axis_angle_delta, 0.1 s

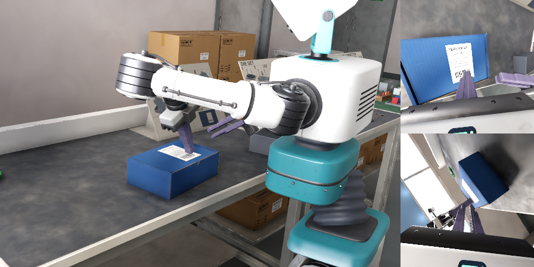R 386 -42 944, 34 89 -29, -67 1 -74, 12. L 413 53 905, -1 -42 -91, -1 -91 42, 0. Base. Camera -281 1076 1350, 52 -80 -30, -83 -56 7

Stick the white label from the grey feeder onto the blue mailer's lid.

right position: 0.0 0.0 0.0
left position: 0.0 0.6 2.5
base: 0.0 0.0 0.0
